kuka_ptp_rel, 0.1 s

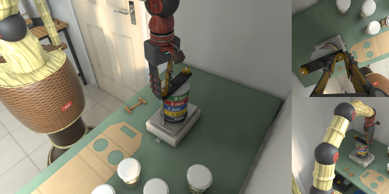R joints -12 24 24 73 0 58 -144, 681 134 255, -1 0 -100, -42 -91 1, 28. Torso joints 248. Base. Camera 943 -265 675, -47 56 -69, 81 59 -7

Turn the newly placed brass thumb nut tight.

PTP_REL {A1 -0.07, A2 -0.02, A3 0.03, A4 -0.01, A5 -0.18, A6 -0.16, A7 11.87}
GRIP(17.4)
